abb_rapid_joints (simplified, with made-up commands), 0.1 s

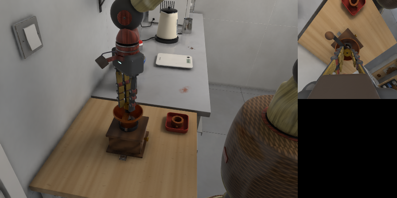R joints -2 9 29 96 0 47 137, 566 21 181, 0 0 -100, -71 71 0, 26. Torso joints 259. Camera 465 588 608, 5 -81 -58, -99 -9 4
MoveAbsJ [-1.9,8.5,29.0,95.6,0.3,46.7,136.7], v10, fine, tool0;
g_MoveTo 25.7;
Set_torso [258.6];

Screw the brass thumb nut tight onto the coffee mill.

MoveAbsJ [-1.8,8.6,29.1,95.5,0.3,46.7,164.1], v10, fine, tool0;
g_MoveTo 15.8;
